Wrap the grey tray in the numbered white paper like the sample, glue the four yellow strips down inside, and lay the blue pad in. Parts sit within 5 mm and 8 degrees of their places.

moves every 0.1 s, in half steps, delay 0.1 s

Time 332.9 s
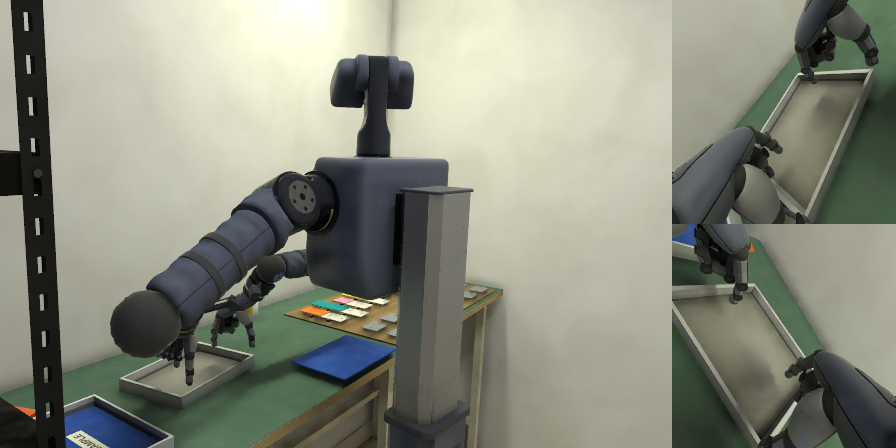C509 R442630574504600507400503508056t515498624i515596626m506543574r490540566l479539560e520580630 L423631530500600500553501415057t515502624i515404625m506456574r490460566l479461560e437568432

L500500500 B439499525
R500500500 B441499524
B446499523
B453499520
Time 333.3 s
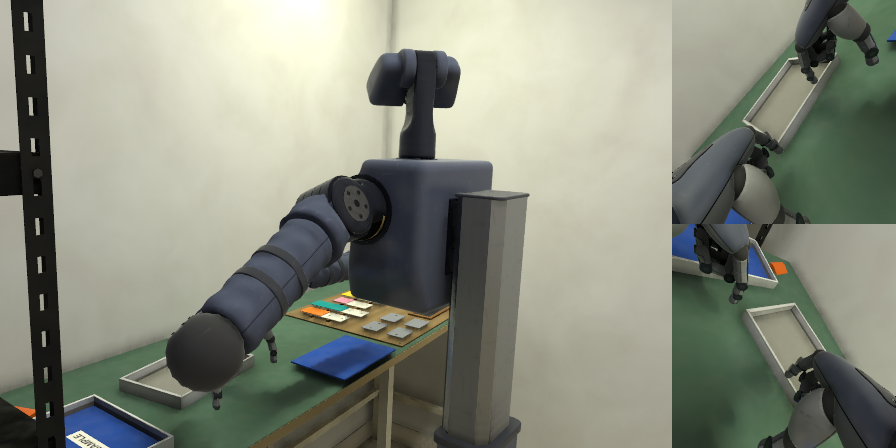C509 R461630547503600508400503500056t515498624i515596626m506543574r490540566l479539560e534580607 L445630501499600501560501420057t515502624i515404625m506456574r490460566l479461560e470568403

B463499515
B474499509
R496504506 L496502506 B488500503
hold
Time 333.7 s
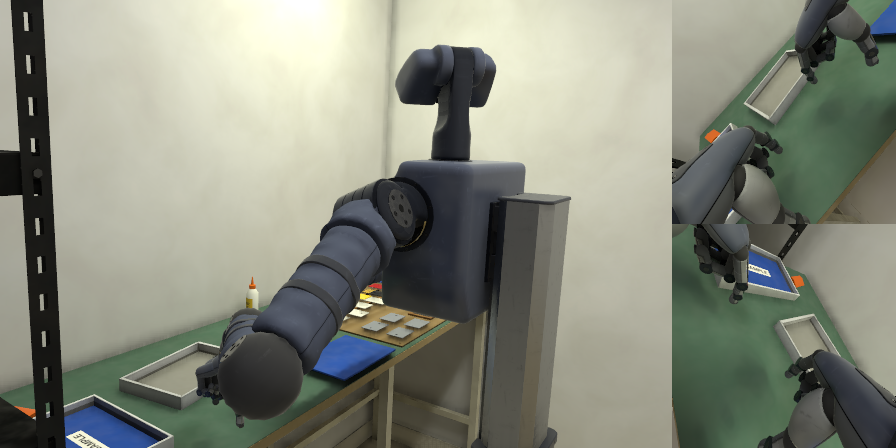C509 R469630536503600508400503497056t515498624i515596626m506543574r490540566l479539560e540580599 L455630490499600501563501422057t515502624i515404625m506456574r490460566l479461560e483568393

R494504506499500498500
hold
hold
R505496496
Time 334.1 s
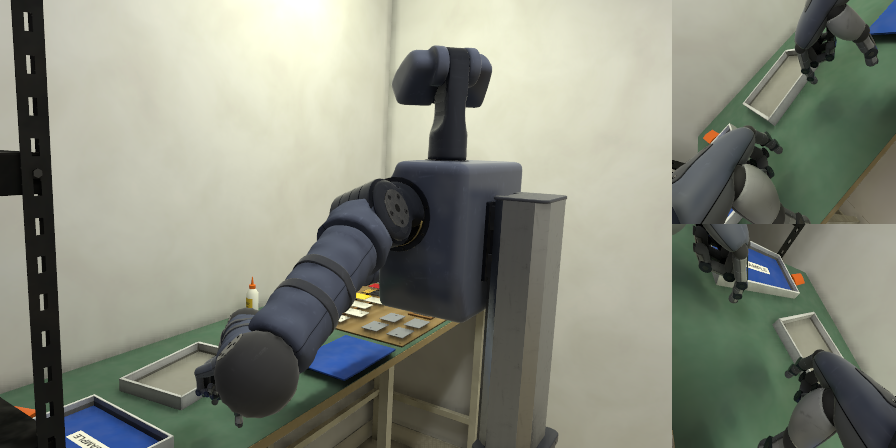C509 R468631537504600508400504497056t515498624i515596626m506543574r490540566l479539560e540580599 L454631491500600500562500422057t515502624i515404625m506456574r490460566l479461560e483568393

hold
hold
hold
hold
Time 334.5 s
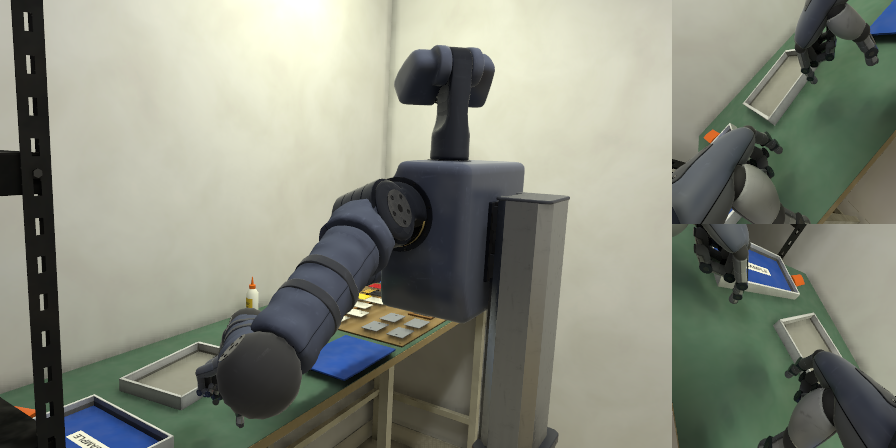C509 R468630537503600508400504497056t515498624i515596626m506543574r490540566l479539560e540580599 L454631491500600500562501422057t515502624i515404625m506456574r490460566l479461560e483568393

R518500517498504501500t500502500 L511500515500498500500t500498500i500504500
R536500537498508501500t500506499i500492497 L524500532502496499500t500493499i500507499
R551502559496512501500t500510492i500489492 L534500550502496499500t500489493i500507497
R564504571496516501500t500506495i500493494e577496552 L539502561501494497500t500493495i500507493
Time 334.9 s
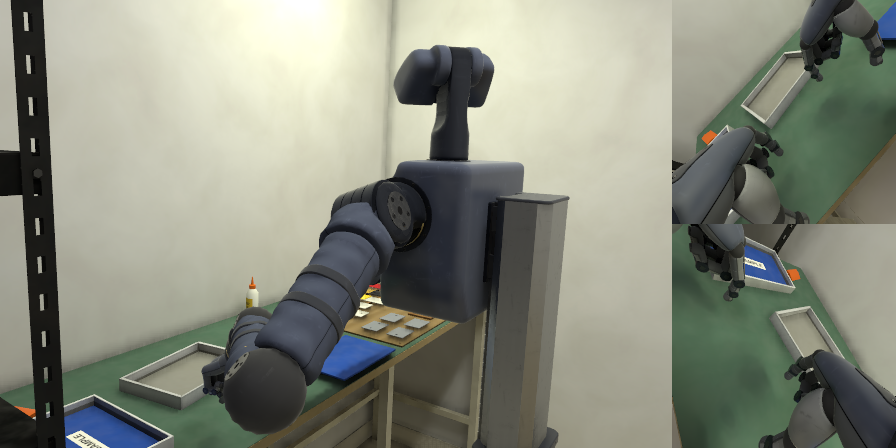C509 R473630542503600506400503501048t515503624i515589624m506543574r490540566l479539560e545581602 L457631495500600501564501423049t515497624i515410624m506456574r490460566l479461560e484573395

R570504576497518503500t500503494i500497494e586492553 L541502566501492497500t500497494i500505493
R568502576497518503500t500502499i500499500e591488550 L543502566502494499500t500498498i500501500
R567504574494518502500t500506498i500495499m500500498r500500498l500500499e595484544 L543502564502494499500t500493497i501505501m500500498r500500499l500500499
R567504572494518502500t499501498i500500499m500501500r499500500l501500500e596476539 L543502564501492497500t499500498i500500498m500500499r500499500l501500500
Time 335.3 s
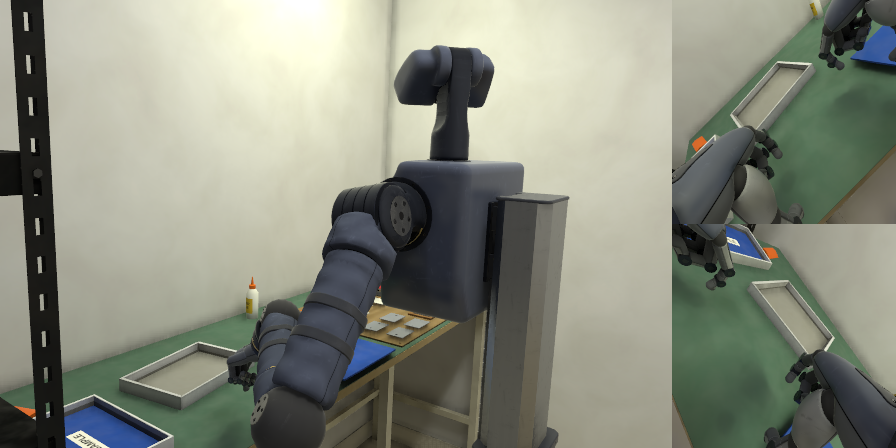C509 R490631561501600502401501516038t515510618i515583618m506543574r490540566l479539559e569578616 L468631511501600503568501427038t515489617i515416620m506456574r490460566l479461559e492595412

R567504574496516501500t500499498m500500501l500500501 L543502564501492497500m500500501r500500501l501500500
R568502576496516501500i500503499m500500501r500500501l500500501 L543502566503494497500t500503499m500500501r500500501l500500501
R568502576496518501500 L543502566503494497500
R567504574496518501500 L543504564502494499500
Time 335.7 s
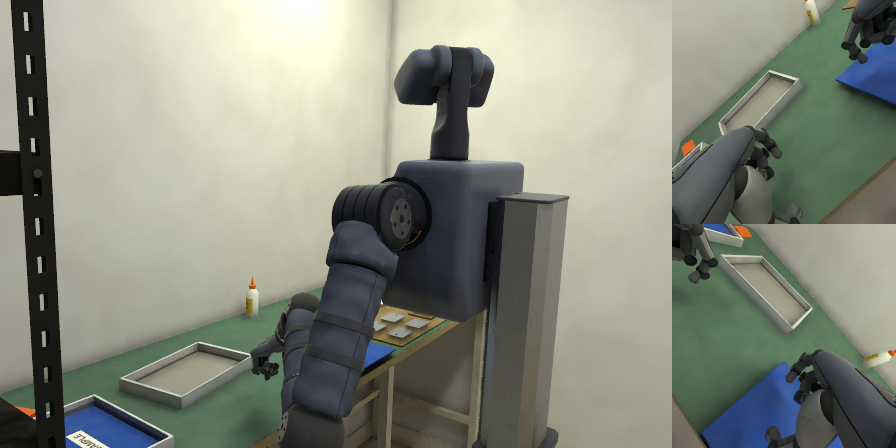C509 R503632575500600499404500527039t515510616i515584617m506544574r490540566l479539560e586573621 L476632524503600504572500430040t515490615i515416617m506456574r490460566l479461560e497604425

R567504574496518501500 L542504562502494499500
R567502574496516501500e587438509 L541502564501494497500
R567502574494516502500e582432504 L541502564501492497500
R568504576494518502500 L543502564501492497500e522516566
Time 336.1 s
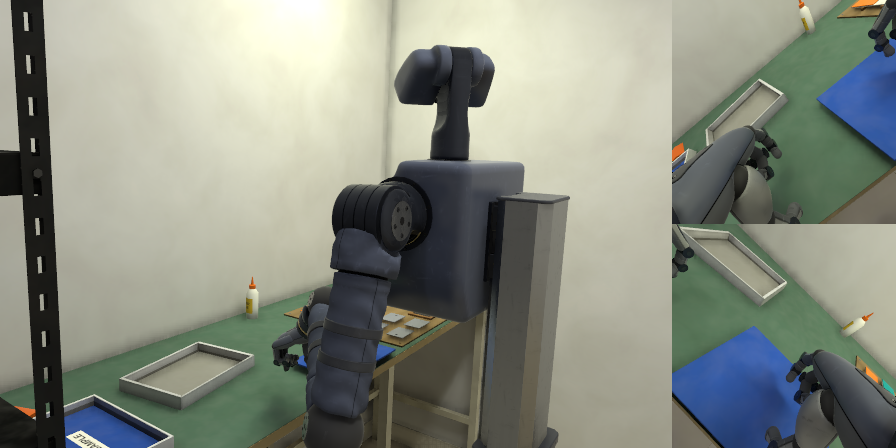C509 R518632591498600496408500540039t515510616i515585617m506544574r490540566l479539560e606562623 L486632538504600505575500434040t515490615i515415616m506456574r490460567l479461560e504611441

R569504574496518501500 L543502564503494497500e500508563
R567502572497518503500 L540504562504494499500e498504562
R561506568497516503500 L538508555502494499500e513504557
R552508561496514501500 L534510550501494497500e522502547
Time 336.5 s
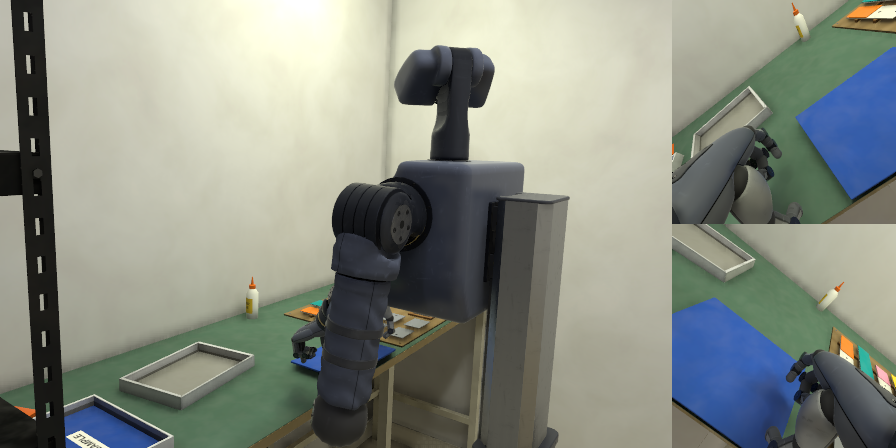C509 R535633609495600493415499553039t515510616i515585617m506544574r490540566l479539560e625544620 L496634554505600507579500438040t515490615i515415616m506456574r490460567l479461560e508614459

R537516540498510501500 L522516533l500500499
R520522523 L510520516
R509516508500502500500 L504514505
L500506500
